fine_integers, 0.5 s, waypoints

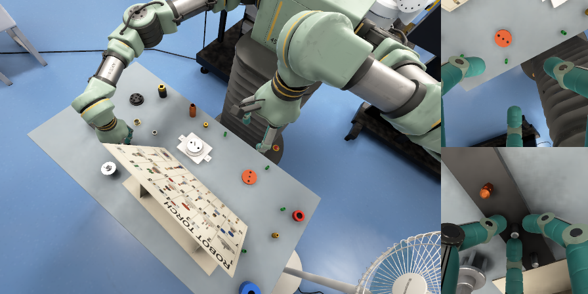R 641 -267 37, 0 0 -100, -52 85 0, 21, tips 0 -18 147, 16 9 146, -16 9 146. L 438 109 326, 0 0 -100, 0 -100 0, 68, tips 0 42 147, 36 -21 147, -36 -21 147. Base. Camera 723 143 744, -40 -17 -90, -62 78 12
64061,-26677,3671,8461,-30209,36,2063,0,-1819,14653,1609,895,14634,-1603,894,14640,43758,10894,32560,-31405,-14,37,6774,0,4194,14669,3627,-2094,14681,-3617,-2091,14678,0,0,0

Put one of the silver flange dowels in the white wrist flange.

64079,-26687,3661,8460,-30214,35,472,0,-866,14660,887,525,14646,-852,518,14650,43762,10901,32574,-31405,-15,31,6781,0,4204,14599,3660,-2112,14686,-3594,-2136,14685,3,-8,0
